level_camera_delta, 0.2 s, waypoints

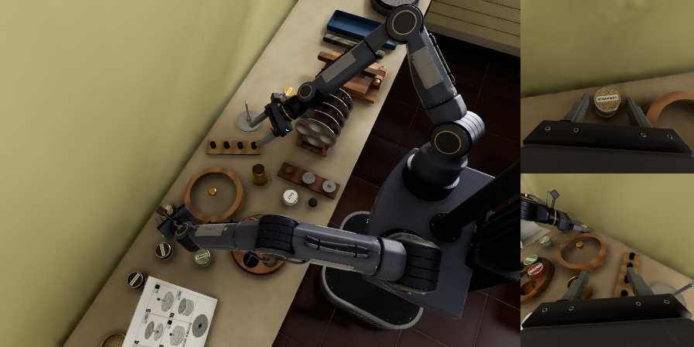R -75 978 619, -80 54 -26, -31 0 95, 71. L -389 1091 383, -56 62 55, 70 0 72, 66. Base. Camera 1138, -6 90 43, 100 6 0

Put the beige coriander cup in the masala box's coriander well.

R500500500 L497506503500500500500 B500500500
